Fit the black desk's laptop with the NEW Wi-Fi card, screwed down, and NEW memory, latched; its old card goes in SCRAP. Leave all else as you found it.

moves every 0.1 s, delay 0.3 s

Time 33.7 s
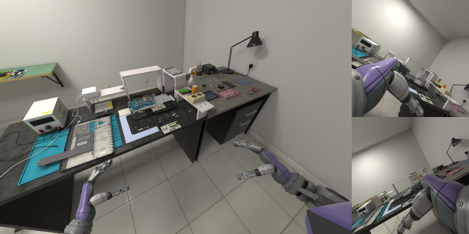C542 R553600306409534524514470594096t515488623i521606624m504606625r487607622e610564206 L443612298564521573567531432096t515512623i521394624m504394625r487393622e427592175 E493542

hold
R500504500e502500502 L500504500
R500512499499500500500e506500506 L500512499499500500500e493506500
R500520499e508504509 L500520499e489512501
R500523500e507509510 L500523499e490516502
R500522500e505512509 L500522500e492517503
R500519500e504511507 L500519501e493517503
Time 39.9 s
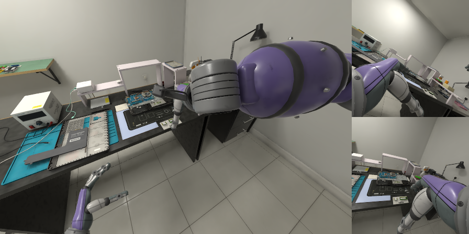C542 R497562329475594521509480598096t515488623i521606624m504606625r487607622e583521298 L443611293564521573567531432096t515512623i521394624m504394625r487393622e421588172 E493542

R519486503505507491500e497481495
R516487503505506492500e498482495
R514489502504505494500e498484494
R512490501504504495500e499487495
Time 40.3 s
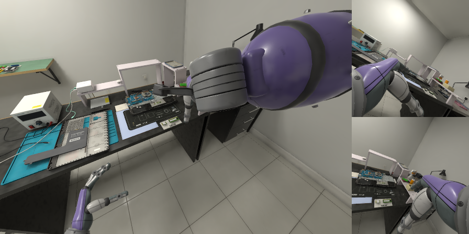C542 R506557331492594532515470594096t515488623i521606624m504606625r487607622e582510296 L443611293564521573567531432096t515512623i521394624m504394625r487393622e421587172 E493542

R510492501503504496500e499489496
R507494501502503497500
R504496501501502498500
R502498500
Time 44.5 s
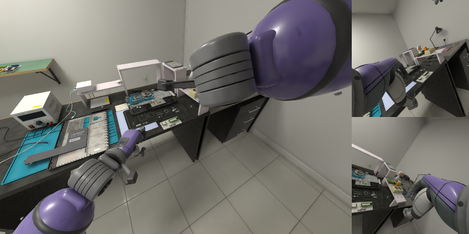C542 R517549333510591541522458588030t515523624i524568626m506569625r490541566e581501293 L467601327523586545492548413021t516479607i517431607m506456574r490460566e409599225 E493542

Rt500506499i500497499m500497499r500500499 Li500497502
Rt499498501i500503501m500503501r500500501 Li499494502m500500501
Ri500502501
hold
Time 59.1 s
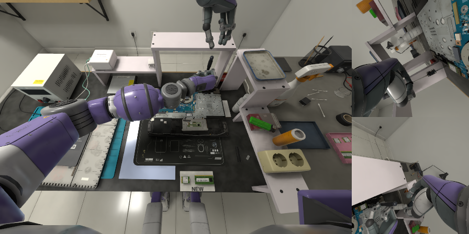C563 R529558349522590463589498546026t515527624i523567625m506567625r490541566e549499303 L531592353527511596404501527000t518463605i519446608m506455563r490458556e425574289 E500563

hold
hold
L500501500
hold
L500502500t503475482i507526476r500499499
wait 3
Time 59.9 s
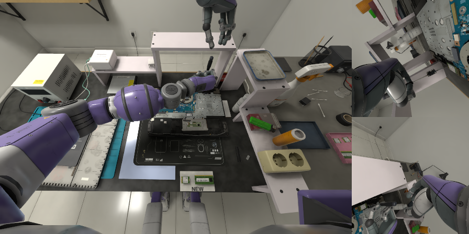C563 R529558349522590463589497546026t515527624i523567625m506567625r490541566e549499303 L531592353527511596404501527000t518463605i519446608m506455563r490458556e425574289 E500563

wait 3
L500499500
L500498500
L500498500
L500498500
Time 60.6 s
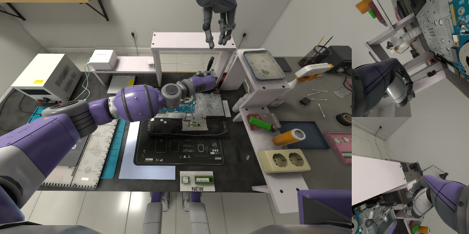C563 R529558349522590463589497546026t515527624i523567625m506567625r490541566e549499303 L531593353527511596404502527000t517463605i519446608m506455563r490457556e426574288 E500563

hold
hold
hold
hold
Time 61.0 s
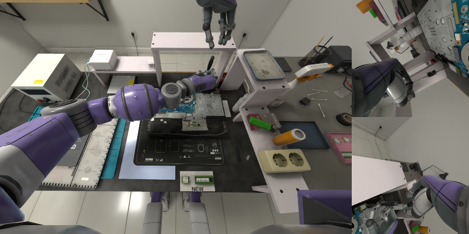C563 R529558349522590463589497546026t515527624i523567625m506567625r490541566e549499303 L531592353527511596404502527000t517463605i519446608m506455563r490457556e425574289 E500563

hold
hold
L500500500499500499500
L500500500499500498500
L500501500499500498500
L500501500499501498500
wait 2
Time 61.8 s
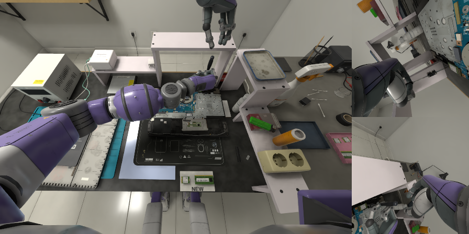C563 R529558349522590463589498546026t515527624i523567625m506567625r490541566e549499303 L531592353527511596404503527000t517463605i519446608m506455563r490457556e425574288 E500563

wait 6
L500501500
hold
L500501500
L500501500
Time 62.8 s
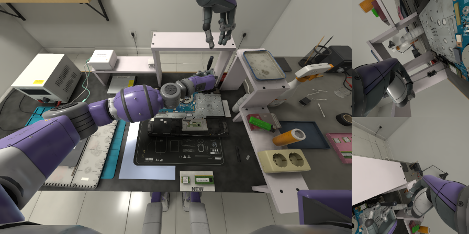C563 R529558349522590463589497546026t515527624i523567625m506567625r490541566e549499303 L531592353528512595404505528000t517463605i519446608m506455563r490457556e425575287 E500563

L500501500
L500501500
hold
hold
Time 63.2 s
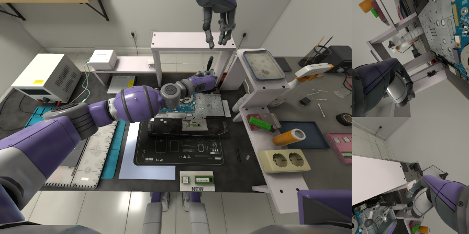C563 R529558349522590463589497546026t515527624i523567625m506567625r490541566e549499303 L531593353528512595404505528000t517463605i519446608m506455563r490457556e426576287 E500563

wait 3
R500502501502507500500t500501500i500499500m500499500
R501503501504515501500t501512497i499494498m500494498r500500498
R501505501506523501500t500502500i500498500m500498500r500500499
R502506501509531501500t501511497i500495499m500495498r500500499e492508503
R502507501510535501500t502522492i499489497m500489496r500500497e490505502
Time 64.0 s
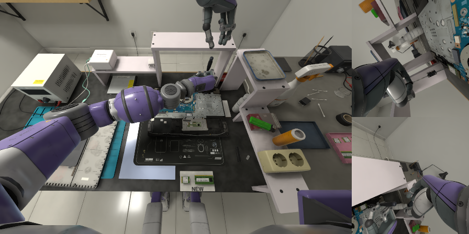C563 R529559350520591463591497542025t515527624i523567625m506567625r490541566e548499304 L531593353528512595404505528000t517463605i519446608m506455563r490457556e426576287 E500563

R502507500510536501500t500501500i500499500m500499500r500500501e493505502
R501507500511537501500t499488504i501505502m500505503e498506502
R502507500511536501500i501507502m500507503e503506503
R502509500508529501500
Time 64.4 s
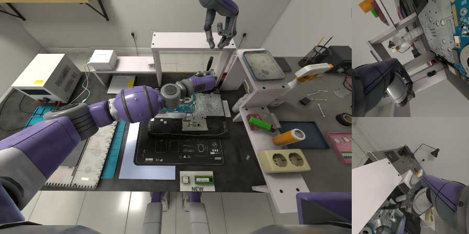C563 R529561350504595470600496500004t516541621i523559624m506560623r490541564e545503305 L531593353528512595404505528000t517463605i519446608m506455563r490457556e426576287 E500563

R501512500506522501500
R500514501504512500500
R500516501
R500517501500501500500
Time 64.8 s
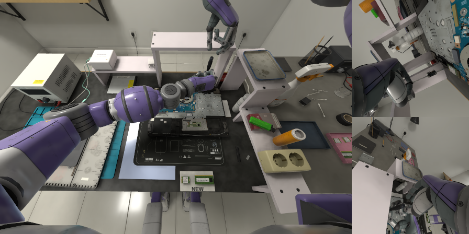C563 R529565351491599486587501451019t515530625i524564625m506564625r490541566e546505305 L531593353528512595404505528000t517463605i519446608m506455563r490457556e426576287 E500563

R500516501
R499512501 Lt504476483i507527475
R500509500
R500504500
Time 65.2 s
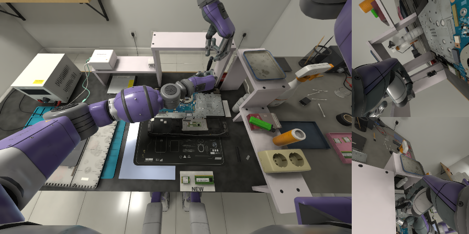C563 R529571351489599490581503441020t515529625i524564625m506564625r490541566e547509306 L531593353528512595404505528000t517463605i519446608m506455563r490457556e426576287 E500563

hold
hold
hold
hold
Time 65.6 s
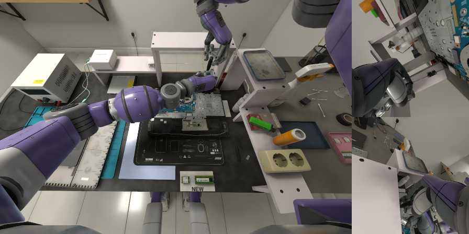C563 R529575351489599490581503441020t515529625i524564625m506564625r490541566e547511307 L531593353528512595404505528000t517463605i519446608m506455563r490457556e426576287 E500563

R500500501
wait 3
R499500501t500507500i500495500m500495500
R498500501
Rt500507500i500495500m500499500
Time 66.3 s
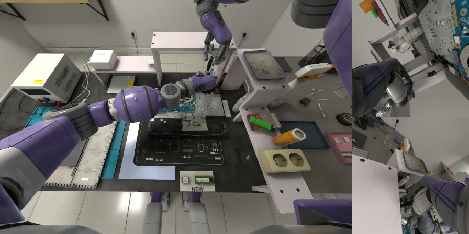C563 R529575351489599490581503441020t515529625i524564625m506564625r490541566e547511307 L531593353528512595404505528000t517463605i519446608m506455563r490457556e426576287 E500563

Rt500504499i500495500m500501499
Rt501515495i499494498m500492497r500500499
Rt504533483i497485493m499481491r500500497
Rt504530484m499483492r500500498
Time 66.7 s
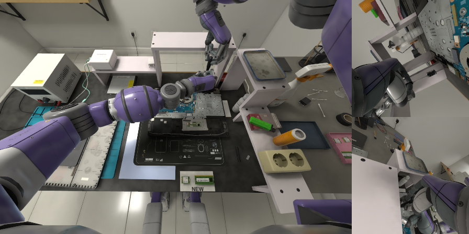C563 R529575352489599490581503441010t515535625i524559625m506562626r490541566e546512307 L531593353528512595404505528000t517463605i519446608m506455563r490457556e426576287 E500563

Rt501509497i500498500m500495498r500500501
Rt500496501i501504502m500501500
Rt500495501i501505502m500502500
Rt500495501i500506501m500502500
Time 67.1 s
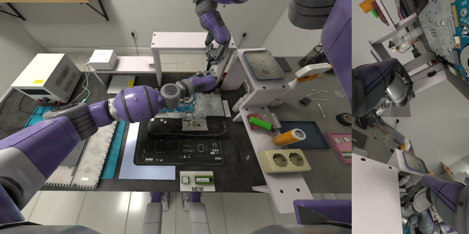C563 R529575352489599490581503441002t515541623i523553623m506562625r490541564e546512307 L531593353529512595404505528000t517463605i519446607m506455563r490457556e426576287 E500563

Rm500502500
Rt500496500i500504500
Rm500499500
Rm500497499
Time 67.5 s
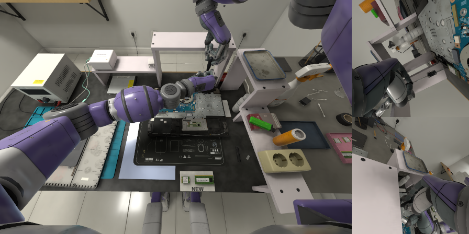C563 R529575352489599490581503441011t515536624i524559625m506565626r490541566e546512307 L531593353528512595404505528000t517463605i519446607m506455563r490457556e426576287 E500563

R499500499m500496499
R498499497t500499500m500497500
R498499498
hold
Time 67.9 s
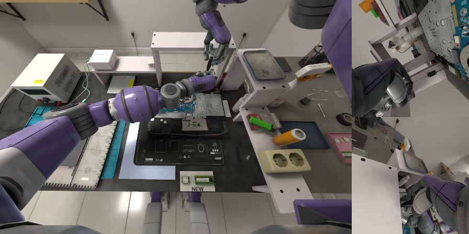C563 R529575352489599490581503441015t515533624i524562625m506564625r490541566e546512307 L531593353528512595404505528000t517463605i519446607m506455563r490457556e426576287 E500563

hold
Rt500504500i500495500
hold
Rt500504500i500495500
Ri500499499
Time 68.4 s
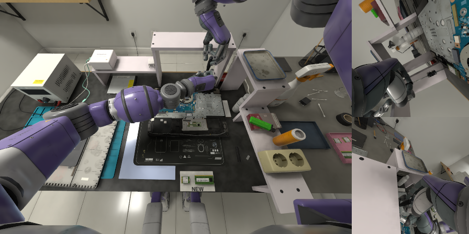C563 R528575351489599490581503441015t515532624i524562625m506562626r490541566e546511307 L531593353528512595404505528000t517463605i519446607m506455563r490457556e426576287 E500563

Rt501511496i498493497m500493497r500500499
Rt503526488i497486494m499485493r500500497
Rt504530485i497483493m499484492
Rt504532482i496481492m499482491r500500497
Rm500485492r500500497
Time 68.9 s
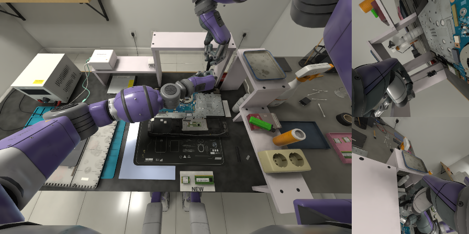C563 R528575351489599490581503441008t515537624i524558625m506561625r490541566e546511307 L531593353528512595404505528000t517463605i519446607m506455563r490457556e425576287 E500563

Rt504532483i495480491m500485492
Rt504531483i497478490r500500497
Rt504530484i497479491m500485492
Rt503527486i496481492m500486493r500501497
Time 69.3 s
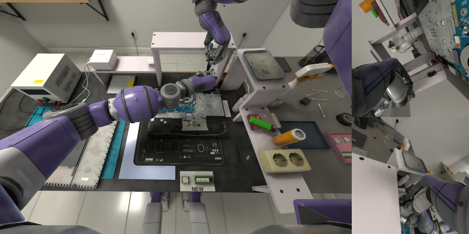C563 R528575351489599490581503441002t515540622i523558625m505558624r490541562e546511307 L531593353528512595404505528000t517463605i519446607m506455563r490457556e425576287 E500563

R500502500i499481492m500487493 Lt502486492i503516489
R499505500t504530484i500479491m501485492r500501498 Lt500499500i500501500
R500507500t503525488i498482492m501488494r500501498 Lt500501500i500499500
R500507500500500500500t503527487i497481492m500487494 Lt500501500i500498500
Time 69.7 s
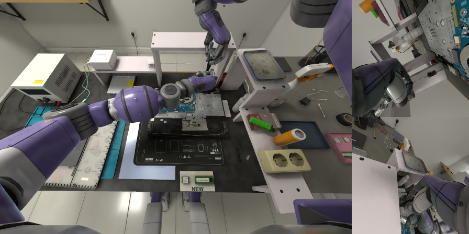C563 R528575351489599490581503441004t515540623i520559625m505558625r490541558e546511307 L531593353529512595404505528000t517463605i519446607m506455563r490457556e425576287 E500563

R499507500500494499500t503530484i497480491m499486493r500501499 Lt500501499i500498499
R499507500500484499500t503531483e499493499 Lt500502499i500498499
R498506500500472499500t503530484 L500499501501499502500t500508501i498492499m500501504r500502504
R498506500500460498500 L500496501504499505500t500507501i498491500m500501507r500503506
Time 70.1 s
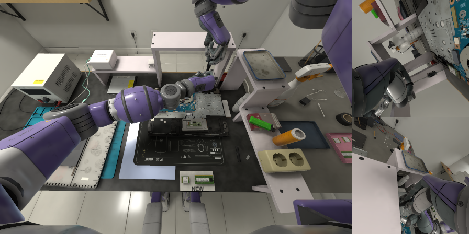C563 R528576351490599491581503441003t515540623i523557625m506557624r490542556e546512307 L531593353528512595404505528000t517465606i519445608m506455563r490457556e426576287 E500563

R499506499500452498500m500485492 L500496500504500505500t501502501m500502507r500503507
R499506498499450498500e523486494 Li500499501m500500506r500501506
R498505498499450498500t505529484i494484493e526487493 Lt500498500m500500504
R499503498500449498500t504521488i495487494m502487493e527485491 Lm500499503r500500503
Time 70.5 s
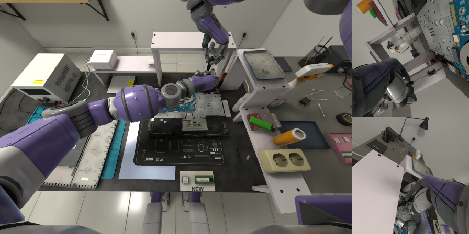C563 R528576351497599488597500477000t515541622i526556625m505557624r490543555e548506306 L531592353527510596404501527009t517471606i518437607m506456567r490459559e426574289 E500563

R499501497500451498500t504514492i496489495m502492496e534491490
R500500497500451498500t504512494m502493497 L500500500
R500500498500452498500t501483508i502504502m503507504r500497511e541501487
R501501498500451498500t501490505i502502501m502504502r500497510e547508484
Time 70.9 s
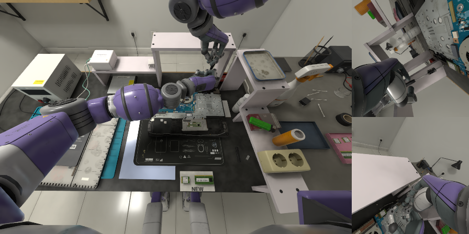C563 R528578350509599490587497550000t514555617i522551623m503550621r490543555e558499302 L531592353527509596404499528008t517470606i518436608m506457573r490460565e425573289 E500563

R501500499500452498500t501484507i501503502m502504503r500500507
R502500498500450498500r500500502e549515477
R502501498499450498500i500501500r500500501
R503501499499451498500
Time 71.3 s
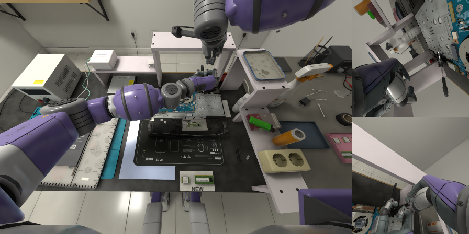C563 R528578349517599500530495595000t515553619i524555625m505552623r490540564e576500297 L531592353527509596404499528008t517470606i518436608m506456574r490460566e425573289 E500563

R503500501500459499500
R502500501500477500500e511497489 L500500500
R501500501t500499500
hold
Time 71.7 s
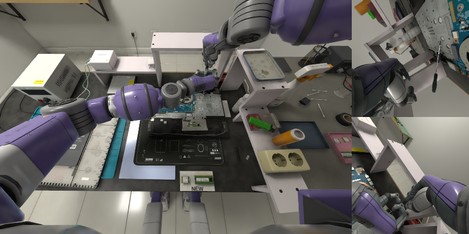C563 R528578349517598512457496590001t515539625i524556625m506555625r490540566e593505287 L531592353527509596404499528008t517470606i518436608m506456574r490460566e425573289 E500563

hold
R500500500500500500500
hold
hold
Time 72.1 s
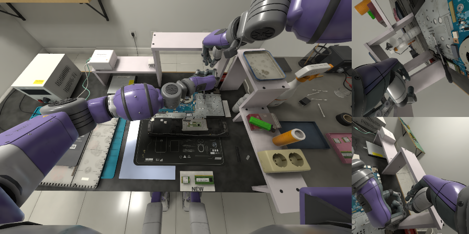C563 R529578349514598515440496580003t515538625i524556625m506555625r490540566e596504284 L531592353527509596404499528008t517470606i518436608m506456574r490460566e425573289 E500563

hold
hold
hold
hold
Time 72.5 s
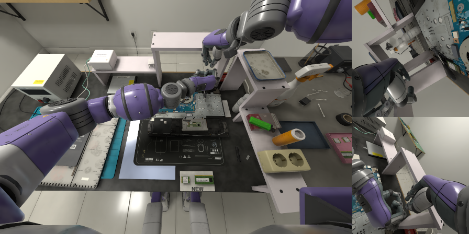C563 R529577349514598515440496580003t515538625i524556625m506555625r490540566e596504284 L531592353527509596404499528008t517470606i518436608m506456574r490460566e425573289 E500563

R500493498t500498500i500502500m500502500e504502497 Lt500503500i499498500
R500484495t500493500i500507500m500508500e507502494 Lt500506500i499494499
R501473491500502501500t500489500i500511500m500512500e509498490
R501465487501506503500e513499486 L500500499499500500500i500497500
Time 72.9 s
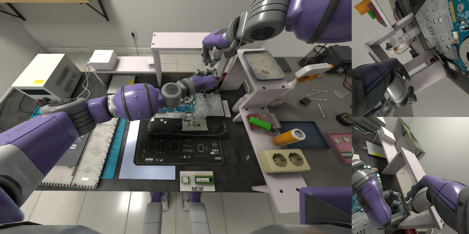C563 R529578349514598515440496580003t515538625i524556625m506555625r490540566e596504284 L531592353527509596404499528008t517470606i518436608m506456574r490460566e425573289 E500563

R504460481502518509500m500505500 L500502497494500499500
R507461478503529515500 L499504495488500499500
R506463477506534515500 L499507491479499499500
R505466477510536511500e500494497 L498509488472499498500
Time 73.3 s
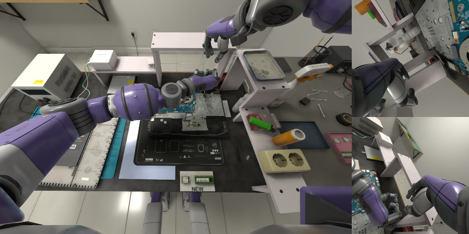C563 R529567346513598516443494582023t515528625i524566625m506566625r490540566e600504280 L531592353527510596404499528017t517475606i517431607m506456574r490460566e425573289 E500563

R503470480514537506500 L498510487469499497500
R501475483516535501500 L498511487468499497500
R499480488514528498500 L499511489467500498500
R499486491510520498500 L500512491467500498500
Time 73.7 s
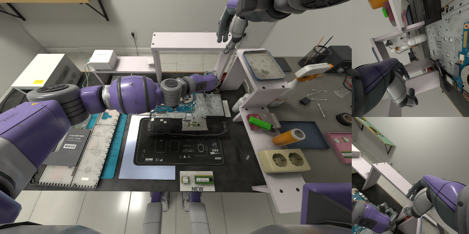C563 R531550336501597522491478597026t515527625i524567625m506567625r490540566e604502274 L530596349527536589404509526017t517476606i517431608m506456574r490460566e423564295 E500563

R500493496505510499500 L503513495467500497500
R500498499501503499500 L505514497467500497500
L505513499467499498500
L503513502467498498500e554446512
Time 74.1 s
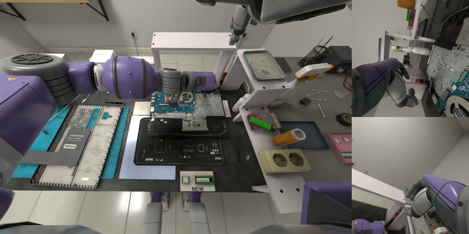C563 R532541330513591539531459586026t515526625i524567625m506567625r490540566e593495282 L530602343528573563404522517017t517476606i517431608m506456574r490460566e425549302 E500563

L502512504468498497500e553470505
R500501500 L502513500470499498500e541497501
L502511499476500499500e527511499
L502508498483500499500e515515499
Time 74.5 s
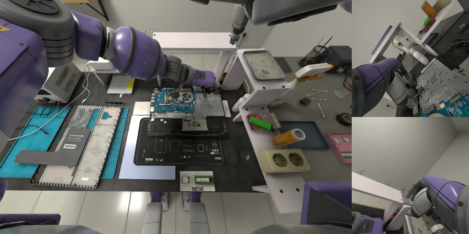C563 R532540330515591540533458585026t515526625i524567625m506567625r490540566e591494283 L532609342531592522405532502017t517476606i517431608m506456574r490460566e441526309 E500563

L501505498490499499500e506510499
Le501504500
L500500500500500500500
hold
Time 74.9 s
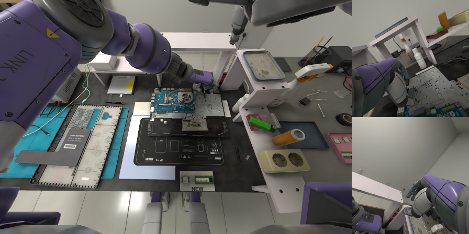C563 R532541330515591539532458585026t515526625i524567625m506567625r490540566e591494283 L533613340533594488406532490017t517476606i517431608m506456574r490460566e454528309 E500563

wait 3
L500500499
R500500499
hold
R500500500
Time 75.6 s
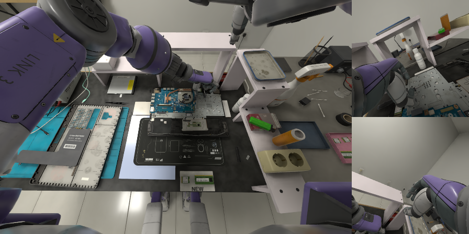C563 R532540330515591539532458585026t515526625i524567625m506567625r490540566e591494283 L533614340534593486406532489017t517476606i517431608m506456574r490460566e455529309 E500563

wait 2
L500502501
L500505502
L500510503e500513499
L499512504e500516499
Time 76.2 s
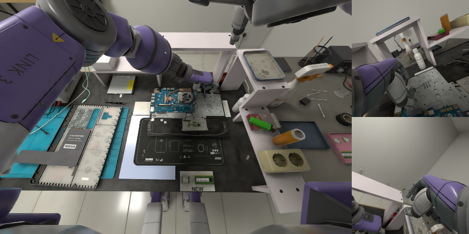C563 R532540330515591539532458585026t515526625i524567625m506567625r490540566e591494283 L533614340534593486406532489017t517476606i517431608m506456574r490460566e455529309 E500563

L499511503e500514499
L500508501e500511499
L500506500e499508499
L500504500e499506500
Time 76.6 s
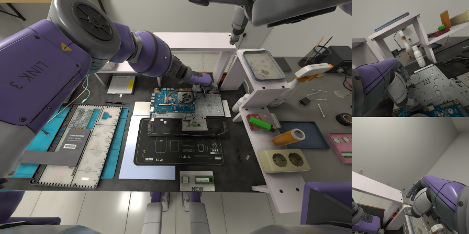C563 R532541330515591539532458585026t515526625i524567625m506567625r490540566e591494283 L533617341534593486406532489017t517476606i517431608m506456574r490460566e455534308 E500563

L500504500t499500500e499505500
hold
hold
hold
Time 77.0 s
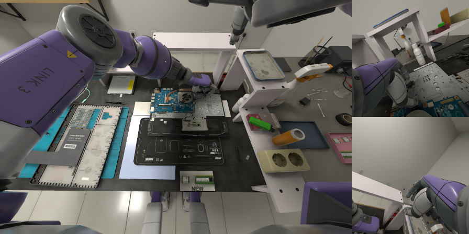C563 R532541330515591539532458585026t515526625i524567625m506567625r490540566e591494284 L533619342533593486406532489017t518475606i517431608m506456574r490460566e455537308 E500563

Lt499495500i500505500
hold
Lt500496500i501505500
Lt500496500i501505500
Lt499496500i500505500
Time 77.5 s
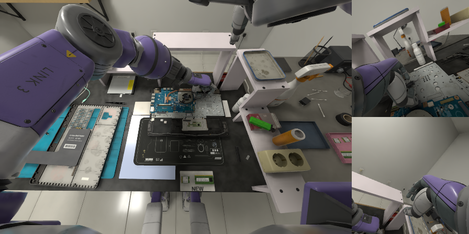C563 R532540330515591539532458585026t515526625i524567625m506567625r490540566e591494283 L533619342533593486406531489015t518474606i517433608m506456574r490460566e455537308 E500563

Li500505500
Lt499496500i500505500
Lt499495500i501505500
Li501505500
